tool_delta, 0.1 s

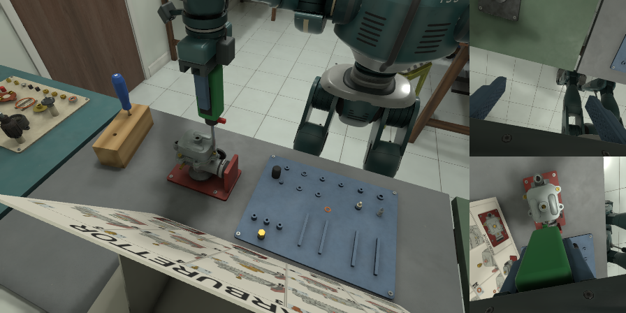R -46 309 450, 0 100 -1, 38 1 92, 42. L 643 256 314, 0 100 0, -93 0 37, 110. Base. Camera 563, 0 73 68, 100 0 0

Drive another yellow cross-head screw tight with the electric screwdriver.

R500500504499500500490 L500500500 B500500500
